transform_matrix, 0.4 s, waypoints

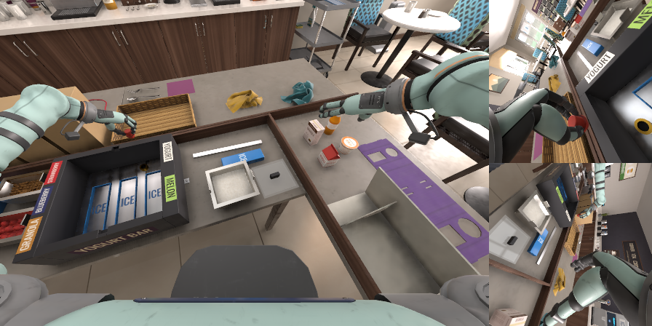R 470 -259 315, 56 -12 -82, 21 98 0, 81, tips 13 -10 103, 18 89 104, 3 90 105. L 557 437 168, 18 10 -98, -50 86 0, 17, tips 13 -25 104, 20 -53 105, 5 -54 105. Base. Head 0 50. Camera 121 2 608, 56 0 -83, 0 -100 0
right matrix: -0.800 0.208 0.562 0.470 0.170 0.978 -0.119 -0.259 -0.575 0.000 -0.818 0.315; gripper: 0.081; thumb: 0.013 -0.010 0.103; index: 0.018 0.089 0.104; middle: 0.003 0.090 0.105
left matrix: -0.846 -0.502 0.179 0.557 -0.492 0.865 0.101 0.437 -0.205 -0.003 -0.979 0.168; gripper: 0.017; thumb: 0.013 -0.025 0.104; index: 0.020 -0.053 0.105; middle: 0.005 -0.054 0.105
base: 0.000 0.000 0.000
head: 0.000 0.874

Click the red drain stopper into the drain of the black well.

right matrix: -0.801 0.208 0.562 0.470 0.171 0.978 -0.118 -0.259 -0.574 0.002 -0.819 0.314
left matrix: -0.844 -0.502 0.187 0.558 -0.491 0.865 0.103 0.436 -0.214 -0.005 -0.977 0.168; gripper: 0.002; thumb: 0.013 -0.028 0.103; index: 0.020 -0.052 0.105; middle: 0.005 -0.052 0.104
base: -0.002 0.003 0.054
head: -0.002 0.873
